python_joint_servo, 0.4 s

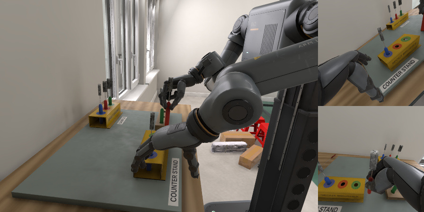R joints 20 12 -62 112 -23 -87 106, 484 88 166, 32 43 -85, 88 -47 9, 7, tips 17 33 123, 24 55 125, 6 58 125, -13 42 57. L joints 18 93 -42 110 100 -26 -7, 523 376 117, -2 -16 -99, -92 40 -5, 96, tips 17 13 122, 30 -110 122, 6 -106 126, -19 -115 118. Torso joints 729. Base. Camera 593 757 390, -10 -94 -32, -99 10 4
right.servo_j([0.357, 0.216, -1.086, 1.958, -0.404, -1.514, 1.845])
right.gripper.move(0.007)
right.move_thumb(0.017, 0.033, 0.123)
right.move_index(0.024, 0.055, 0.125)
right.move_middle(0.006, 0.058, 0.125)
right.move_ring(-0.013, 0.042, 0.057)
left.servo_j([0.308, 1.621, -0.727, 1.919, 1.737, -0.452, -0.123])
left.gripper.move(0.096)
left.move_thumb(0.017, 0.013, 0.122)
left.move_index(0.030, -0.110, 0.122)
left.move_middle(0.006, -0.106, 0.126)
left.move_ring(-0.019, -0.115, 0.118)
torso.move(0.729)
base.move(0.000, 0.000, 0.000)

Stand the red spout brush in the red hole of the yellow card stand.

right.servo_j([0.636, 0.207, -1.131, 1.757, -0.130, -1.356, 1.848])
right.gripper.move(0.000)
right.move_thumb(0.019, 0.051, 0.118)
right.move_index(0.023, 0.047, 0.122)
right.move_middle(0.006, 0.050, 0.121)
left.servo_j([0.307, 1.622, -0.727, 1.920, 1.738, -0.451, -0.124])
left.move_index(0.030, -0.114, 0.119)
left.move_middle(0.006, -0.107, 0.125)
